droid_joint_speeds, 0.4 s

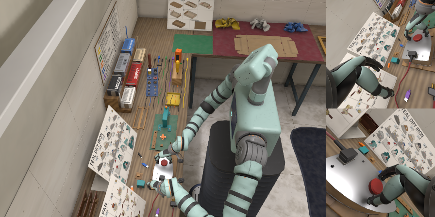R joints 28 10 -61 87 20 -90 97, 394 19 76, 0 0 -100, 100 2 0, 58, tips 13 4 105, 20 74 105, 6 75 105. L joints 17 65 -37 117 63 -57 35, 399 260 193, 0 0 -100, -87 50 0, 60, tips 12 -3 104, 20 -76 105, 6 -76 105. Torso joints 400. Base. Camera 275 881 1487, 9 -67 -74, -99 -12 -1

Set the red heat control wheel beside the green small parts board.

[0.00, 0.00, 0.00, 0.00, 0.00, 0.00, 0.00, 0.44, 0.000, 0.016, 0.000, 0.000, -0.019, 0.000, 0.000, -0.018, 0.000, 0.00, 0.00, 0.00, 0.00, 0.00, 0.00, 0.00, 0.25, 0.000, 0.000, 0.000, 0.000, 0.000, 0.000, 0.000, 0.000, 0.000, 0.000, 0.000, 0.000, 0.000]
